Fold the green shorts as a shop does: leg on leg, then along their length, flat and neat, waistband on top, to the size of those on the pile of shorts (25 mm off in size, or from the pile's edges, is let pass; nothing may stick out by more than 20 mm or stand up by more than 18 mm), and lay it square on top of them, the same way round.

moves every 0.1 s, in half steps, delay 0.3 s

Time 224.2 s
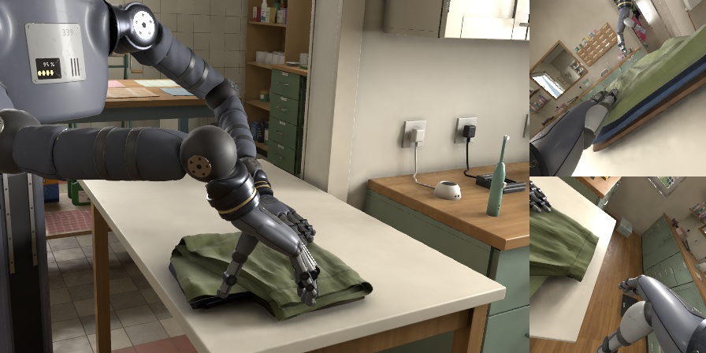C516 R506598438492600495597509522096t515488623i521606624m504606625r487607622l472604602e412552456 L513627537520591463457542580028t555396575i527358598m504348603r482355597l460377585e474559644

L474476496502500501500
L458478490
L445484488
L437492488e494506502
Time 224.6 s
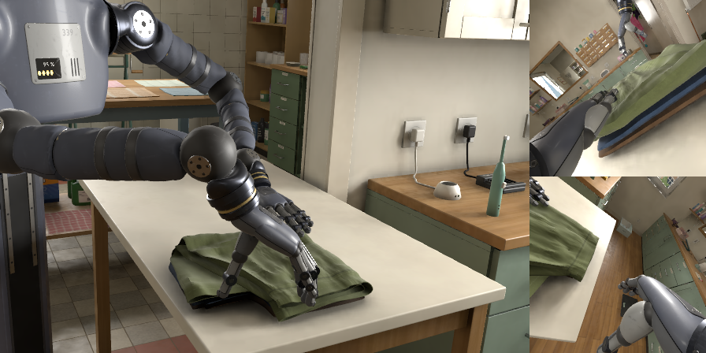C516 R506598438492600495597509522096t515488623i521606624m504606625r487607622l472604602e412552456 L511623537520591464457541581030t555396575i527357597m504347602r482355597l460377585e476555645

L439494489e494510500
L443498488
L446502490
L449502489
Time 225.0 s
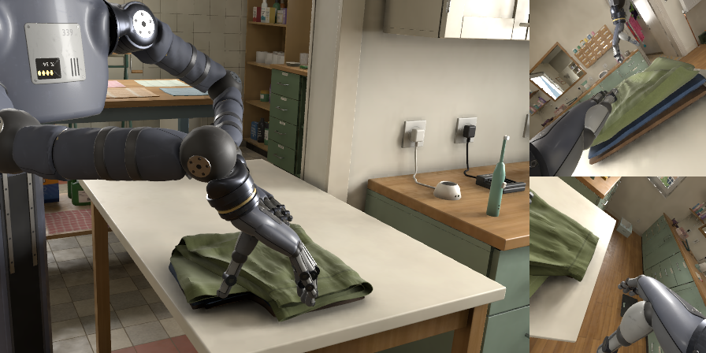C516 R506598438492600495597509522096t515488623i521606624m504606625r487607622l472604602e412552456 L498619535519592465457540581030t555396575i527357597m504347602r482355597l460377585e476555646

L452502490502500501500
L454500489
L458500490
L465502493
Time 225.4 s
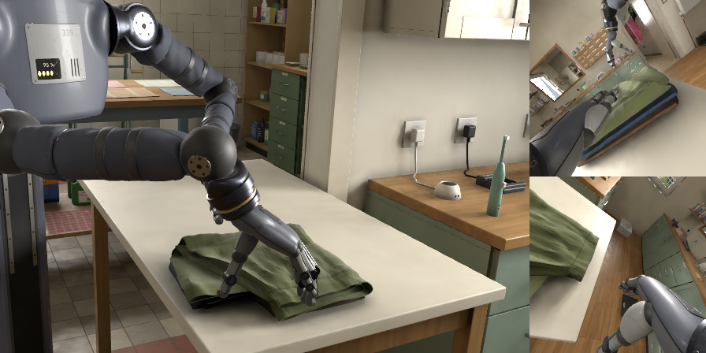C516 R506598438492600495597509522096t515488623i521606624m504606625r487607622l472604602e412553456 L488619533519592465457540581030t555396575i527357597m504347602r482355597l460377585e473559646

L480500495
L494500500
hold
hold
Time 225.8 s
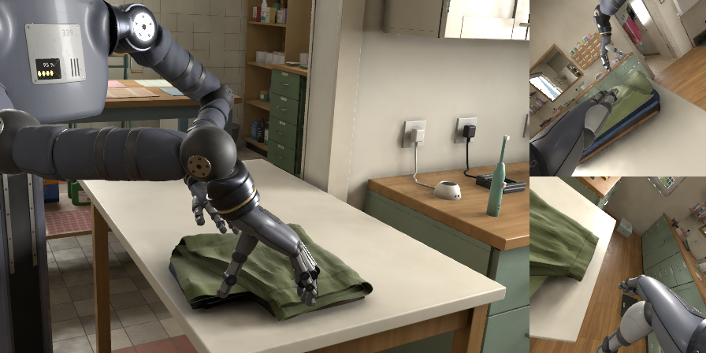C516 R506598438492600495597509522096t515488623i521606624m504606625r487607622l472604602e412553456 L478620530519592465457539581030t555396575i527357597m504347602r482355597l460377585e471563644

L492502494
L484502486
L478502481498500501500
L478502479
L478504481498500499500
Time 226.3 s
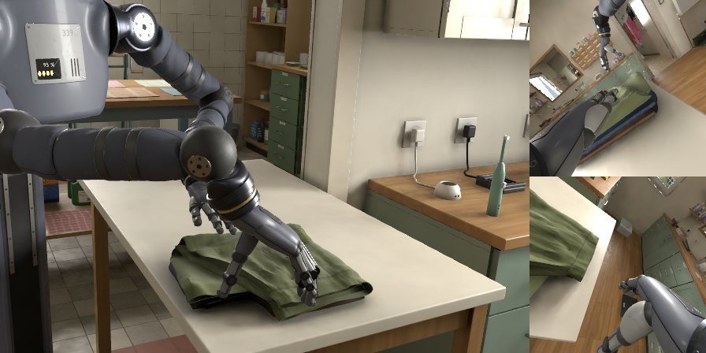C516 R506598438492600495597509522096t515488623i521606624m504606625r487607622l472604602e412553456 L477620530519592466457539581030t555396575i527357597m504347602r482355597l460377585e470564644

L481506482
L484508488
L490510492e500508492
L493514496
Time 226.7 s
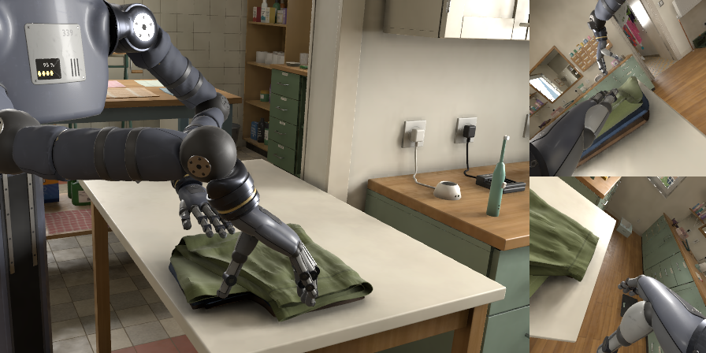C516 R506598438492600495597509522096t515488623i521606624m504606625r487607622l472604602e412553456 L473621525519591464457541581030t555396575i527357597m504347602r482355597l460377585e468569641

L497518497
L498522499
L498522501
L498524501
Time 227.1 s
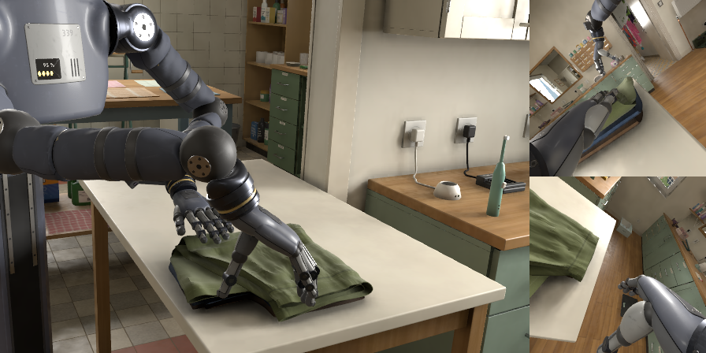C516 R506598438492600495597509522096t515488623i521606624m504606625r487607622l472604602e412553456 L471623524519591464457541581030t555396575i527357597m504347602r482355597l460377585e467572639

L498526501
L500522500
L500518500
L499512502
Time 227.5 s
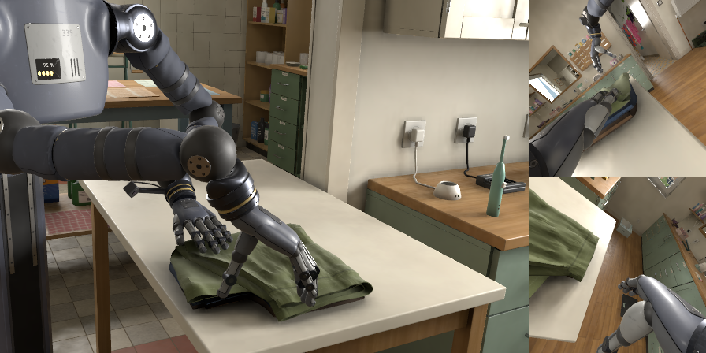C516 R506598438492600495597509522096t515488623i521606624m504606625r487607622l472604602e412553456 L470628524519591464457541581030t555396575i527357597m504347602r482355597l460377585e465574638

L497508505
L496504507r500501501
L496504507
Lm500501502
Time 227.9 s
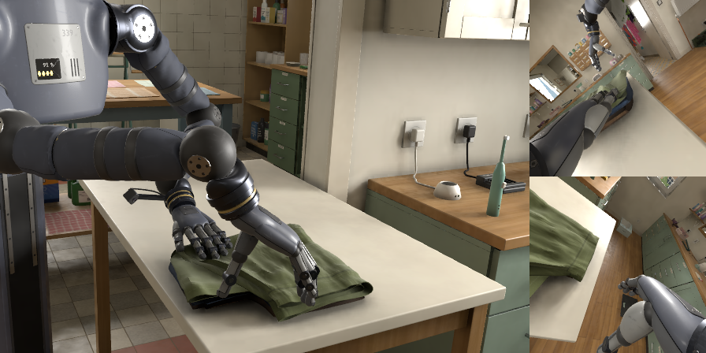C516 R506598438492600495597509522096t515488623i521606624m504606625r487607622l472604602e412553456 L470631524519591464457541580030t555396575i527356596m504346601r482354597l460377585e463575638

hold
Lm501502502r500501502
Li500501501m501500500
Lm501501500r500502502
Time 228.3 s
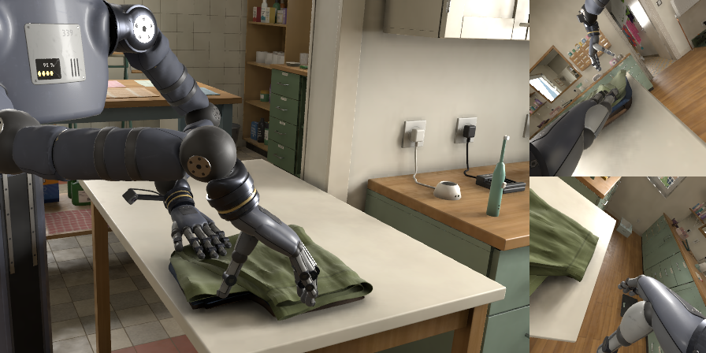C516 R506598438492600495597509522096t515488623i521606624m504606625r487607622l472604602e412553456 L470632525520591464457541580031t555396575i527356596m504345601r482355597l460377585e462575639

Lm500502502
Li500501501m500503502
hold
L501500502i500500501r500501500
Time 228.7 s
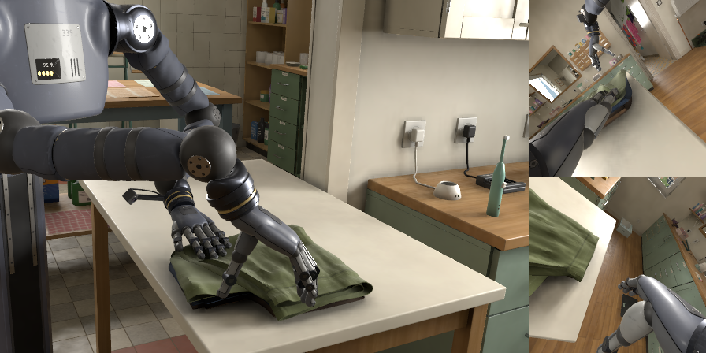C516 R506598438492600495597509522096t515488623i521606624m504606625r487607622l472604602e412553456 L470632525520591464457541580030t555396575i527356596m505346601r482355598l460377585e462575639

L501492502
L499486502m500501502
L501482502501502502500m500501502r500500501
L502480501i500499499m500500501
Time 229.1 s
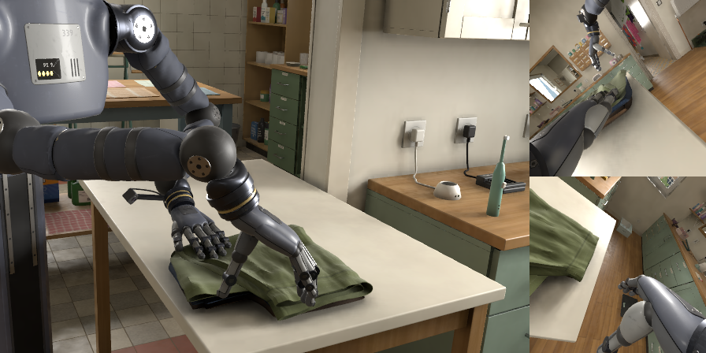C516 R506598438492600495597509522096t515488623i521606624m504606625r487607622l472604602e412553456 L470631525520591464457541580030t555396575i527356596m505347602r482356597l460377585e462575639

L502478499m500499499r500499500
L500480500i500499498
L501480502
L502480501
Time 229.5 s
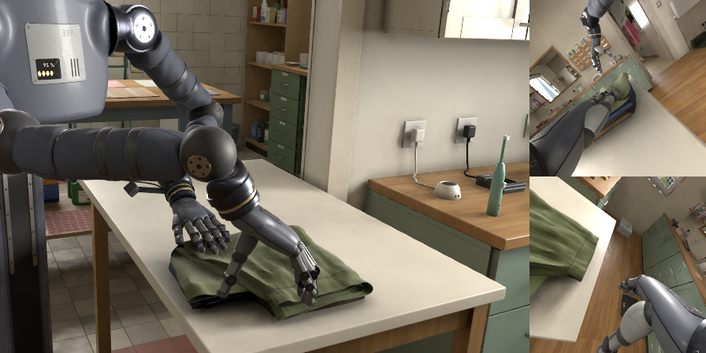C516 R506598438492600495597509522096t515488623i521606624m504606625r487607622l472604602e412553456 L470628525518591464458541581030t555396575i527356597m505348603r482356598l460377585e464573640

L505482503i500499498
L512484505
L522484513502498499500
L535484522502500501500e525464516
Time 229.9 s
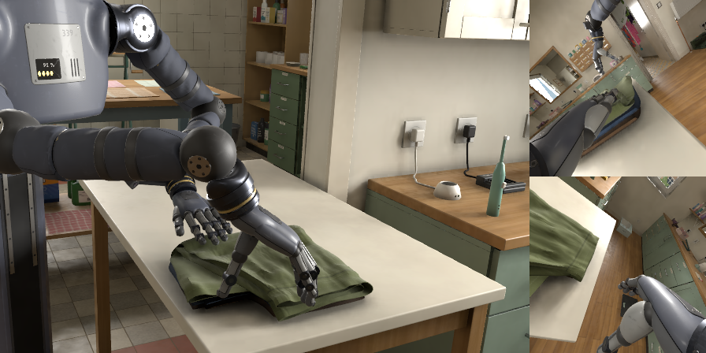C516 R506598438492600495597509522096t515488623i521606624m504606625r487607622l472604602e412553456 L470623525518591464458541581029t555396575i527358599m505347602r482355598l460377585e466571640

L547486531502500501500i500498497e531450523
L555486535502500501500
L560488540502500501500
L563492541502500501500
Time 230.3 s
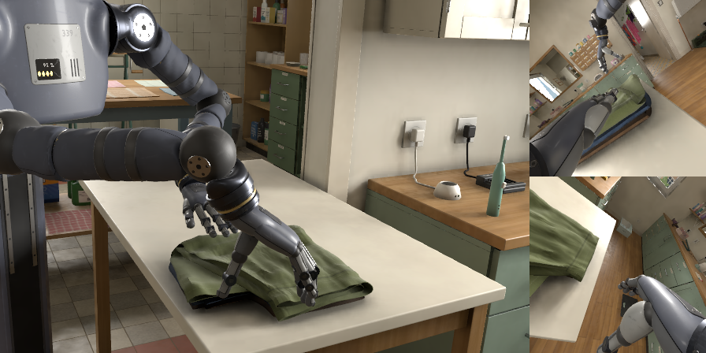C516 R506598438492600495597509522096t515488623i521606624m504606625r487607622l472604602e412553456 L476620529518592465457539581029t555396575i526359600m505347602r482355598l460377585e469566643

L560496540504500501500
L560498538505500503500
L562500539
L565502541502500501500
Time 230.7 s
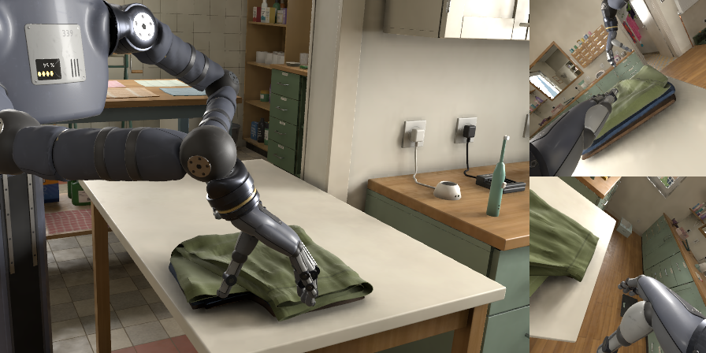C516 R506598438492600495597509522096t515488623i521606624m504606625r487607622l472604602e412553456 L489618538517593467457537582028t555396575i526359600m505347602r482355598l460377585e474554648

L560506540504500501500
L557506535504500501500
L543506528
L530506519
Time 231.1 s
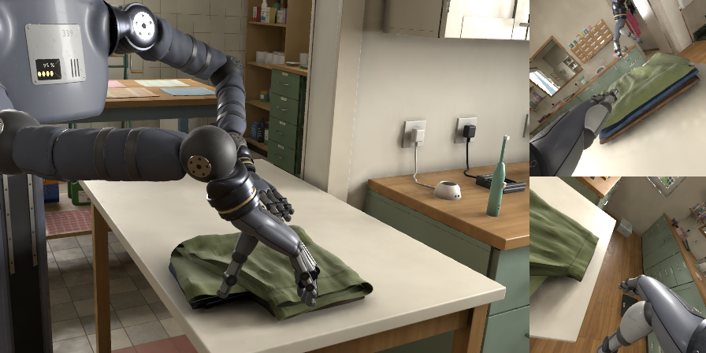C516 R506598438492600495597509522096t515488623i521606624m504606625r487607622l472604602e412553456 L503618547516594469456534583028t555396575i526359600m505347602r482355598l460377585e476545652

L515510510
L505514505
L500516500501500502500
L500520500
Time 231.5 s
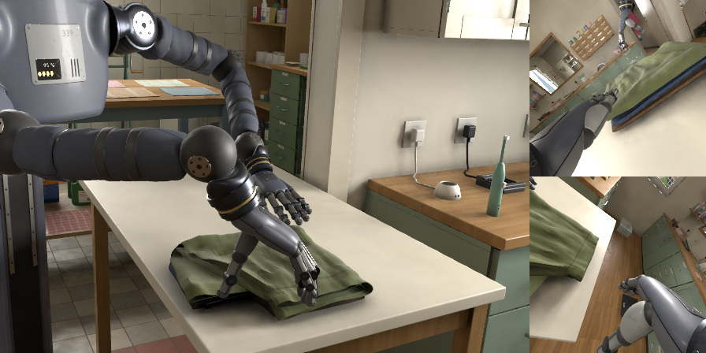C516 R506598438492600495597509522096t515488623i521606624m504606625r487607622l472604602e412553456 L511620552515594471456533584028t555396575i526359600m505347602r482355598l460377585e477541653

L500522500
L500522500
L500522500
L500522500
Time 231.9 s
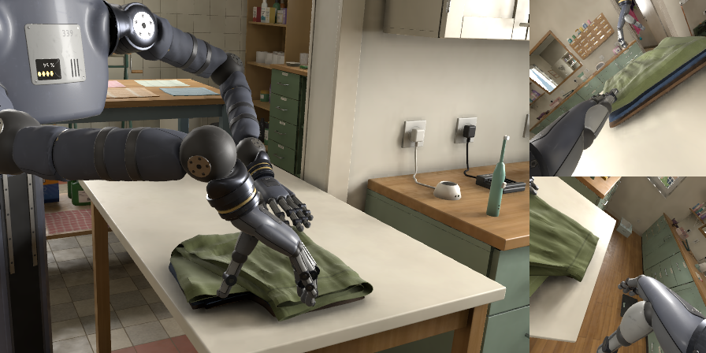C516 R506598438492600495597509522096t515488623i521606624m504606625r487607622l472604602e412553456 L511624552514595471456532584028t555396575i526359600m505347602r482355598l460377585e476544652

L500522500
L498518501i501497496
L501510502i501497496
Li501497495
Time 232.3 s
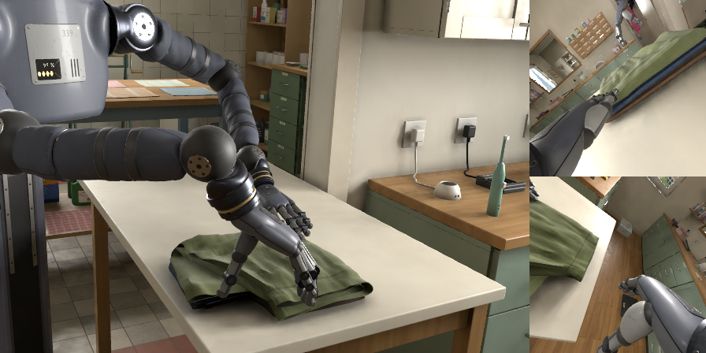C516 R506598438492600495597509522096t515488623i521606624m504606625r487607622l472604602e412553456 L512628552514595471456532584028t555396575i526359600m505347602r482355598l460377585e475548651

Li501497495
hold
Li501498495
Li500498495
Li500497493
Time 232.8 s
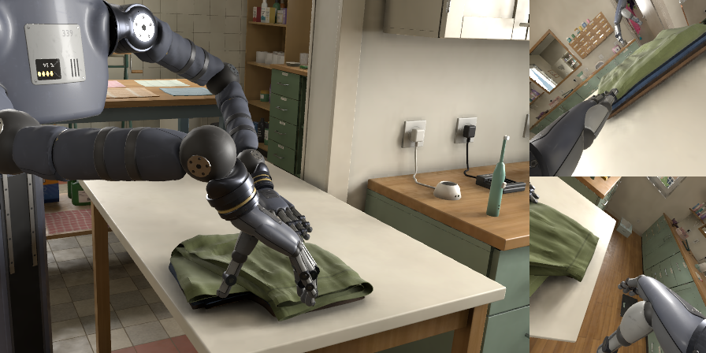C516 R506598438492600495597509522096t515488623i521606624m504606625r487607622l472604602e412553456 L511630552515594471456533584030t555396575i527356597m505346601r482355598l460377585e474550651

L500502500i500496492
Li500498495
Li500501502m499501501
Li500505508
R497498497 L498494501
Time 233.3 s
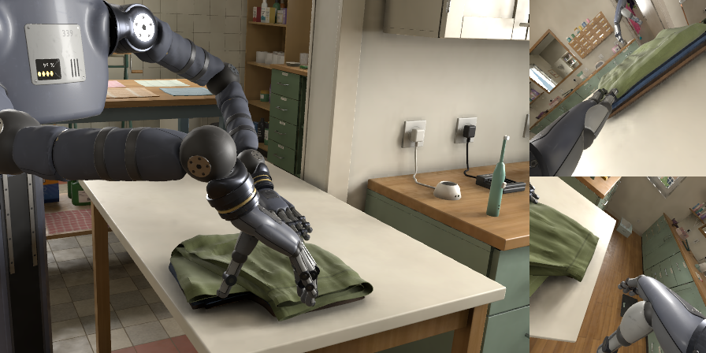C516 R506598438492600495597509522096t515488623i521606624m504606625r487607622l472604602e412553456 L512630552515595471456533584032t555396575i527353590m505346601r482355598l460377585e474550651

R494496493 L498488501i500502504
R492496492 L500482500502498499500i500501502
R489496490 L500478500
R489494490 L498474501i499500500m501500500
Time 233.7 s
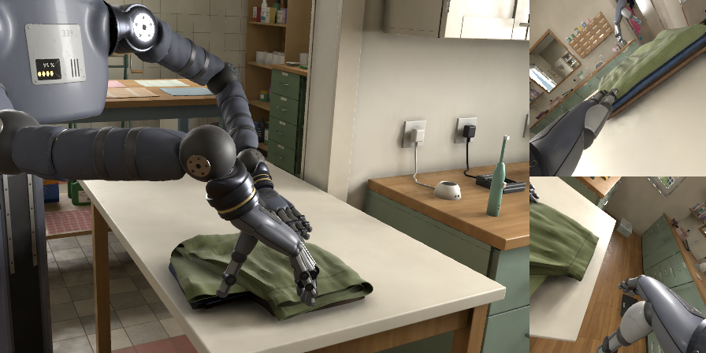C516 R505598438492600495597509522096t515488623i521606624m504606625r487607622l472604602e411553456 L511630552514595471456533584030t555396575i527356595m504347602r482355598l460377585e474550651

R489494489 L498474501i500500499
R486494487 L498474501
R486494487 L498474501499500498500
R486492487 L499474502
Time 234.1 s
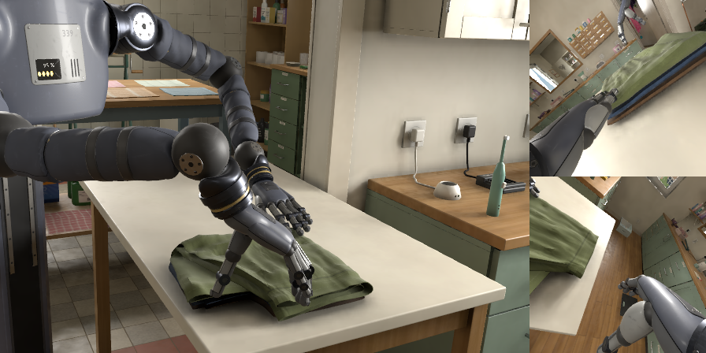C516 R503597436492600495597509522096t515488623i521606624m504606625r487607622l472604602e410553454 L511625552515595472455532584030t555396575i527356597m504347602r482355598l460377585e476546652

R486492485 L499474504
R486490485 L497474511
R484492486 L491476519
R483492484 L485478531
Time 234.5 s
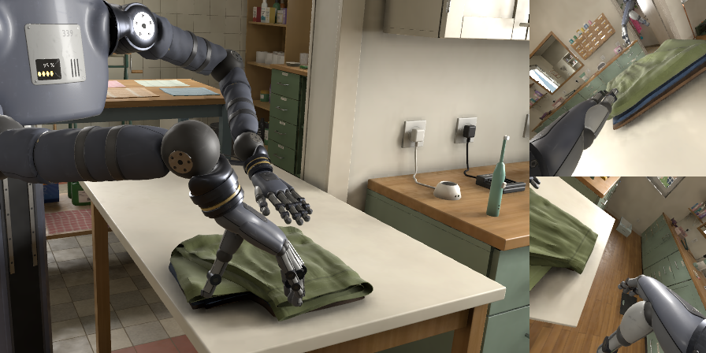C516 R500596433492600495597509522096t515488623i521606624m504606625r487607622l472604602e407554452 L511619553516595472456533583029t555396575i527357596m505347602r482355598l460377585e476541653

R483492484 L482478540
R486492485 L480478549
R486492485 L477480554
R486492487e495500495 L472484557500500500500e515404496
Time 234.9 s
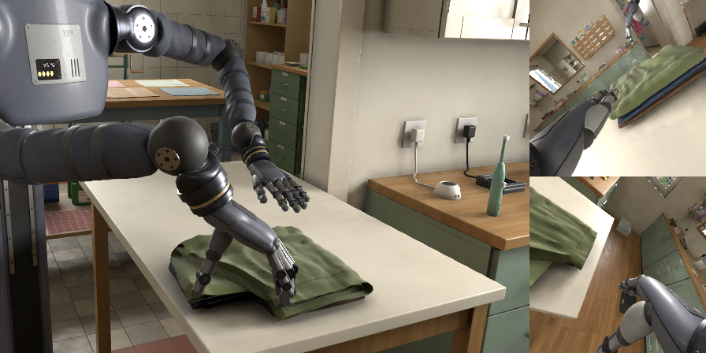C516 R497594429492600495597509522096t515488623i521606624m504606625r487607622l472604602e404554449 L509614558516595472456533583030t555396575i527357596m505347602r482355598l460377585e475535657

R486494487e487500491 L468484560498500501500e517404487
R486494487e487500491 L472482565
R486494487e487500491 L468486568
R489494489 L470488566
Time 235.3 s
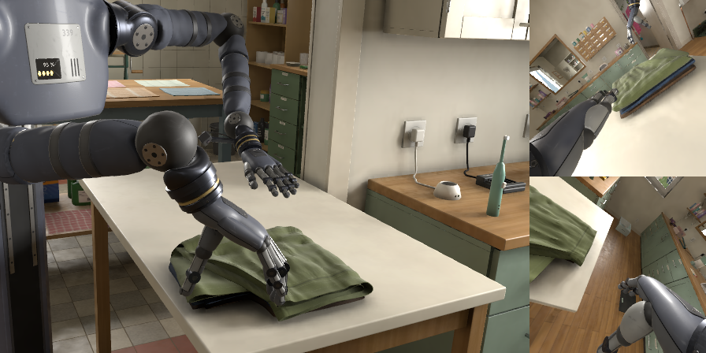C516 R494592426492600495597509522096t515488623i521606624m504606625r487607622l472604602e402554448 L503610570517594471456533583030t555396575i527357596m505347602r482355598l460377585e476518659

R489494489 L471490561
R489494490 L474492559500500500500
R490496492 L477494554
R494498493 L483496538
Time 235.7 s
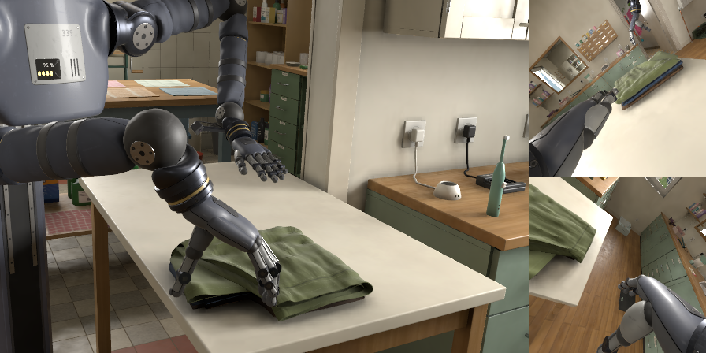C516 R491591424492600495597509522096t515488623i521606624m504606625r487607622l472604602e400554446 L498607582517594471456534583030t555396575i527357596m505347602r482355598l460377585e477500655

hold
hold
R501500502
L500500500
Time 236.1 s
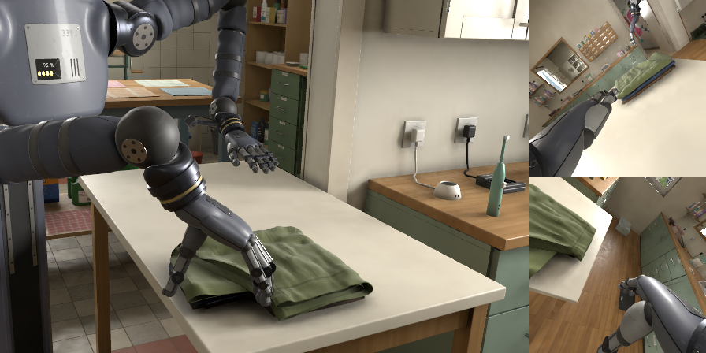C516 R489590422492600495597509522096t515488623i521606624m504606625r487607622l472604602e398554445 L492605594517594470456534583030t555396575i527357596m505347602r482355598l460377585e478494653

hold
hold
hold
hold
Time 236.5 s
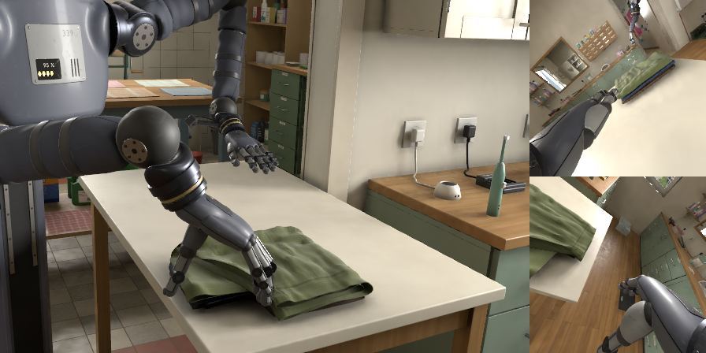C516 R490590422492600495597509522096t515488623i521606624m504606625r487607622l472604602e398554445 L493605594516594471456534583030t555396575i527357596m505347602r482355598l460377585e478493652

hold
hold
hold
hold
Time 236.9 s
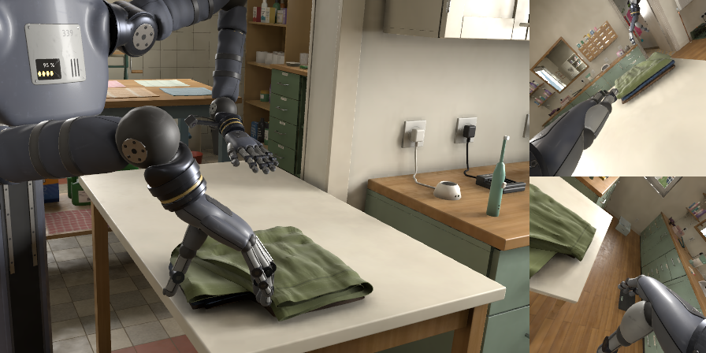C516 R490590422492600495597509522096t515488623i521606624m504606625r487607622l472604602e398554445 L493605594516594471456534583030t555396575i527357596m505347602r482355598l460377585e478493652

hold
hold
hold
hold
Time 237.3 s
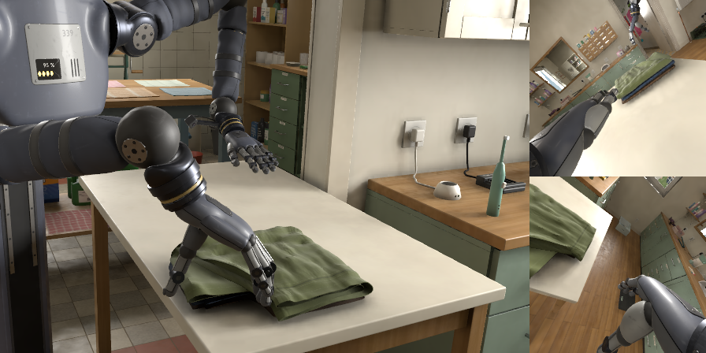C516 R490590422492600495597509522096t515488623i521606624m504606625r487607622l472604602e398554445 L493605594516594471456534583030t555396575i527357596m505347602r482355598l460377585e478493652

done
